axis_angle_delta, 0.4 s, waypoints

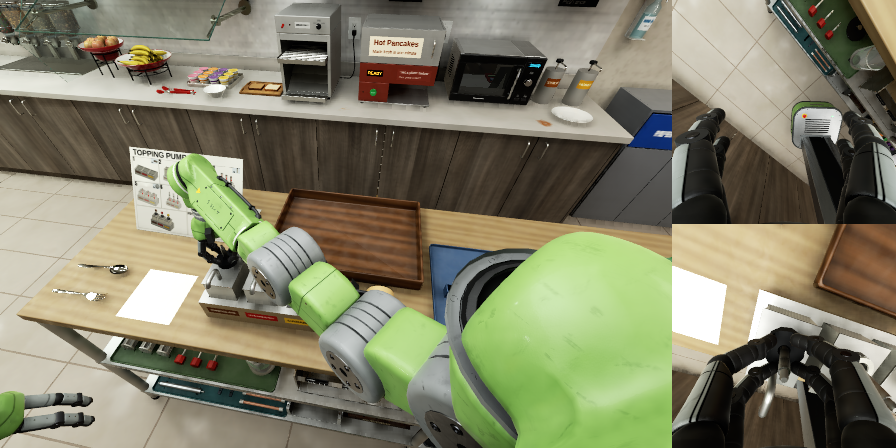R 676 -88 188, 0 1 -100, -41 -91 -1, 14, tips 18 -15 147, 18 15 146, -18 15 146, -18 -15 147. L 469 319 189, 0 0 -100, 0 -100 0, 126, tips 18 74 147, 18 -74 147, -18 -74 147, -18 74 147. Base. Head -35 45. Camera 99 -46 800, 58 -41 -71, -57 -82 0

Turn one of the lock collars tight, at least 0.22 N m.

right position: -0.1 -0.1 -0.6; rotation: 0.00 0.01 -1.00 53.5; gripper: 1.3; thumb: 0.1 0.0 -0.1; index: 0.0 0.0 0.0; middle: 0.0 0.1 0.0; ring: 0.0 0.0 0.0
left position: 0.1 0.0 0.0
base: 0.0 0.0 0.0
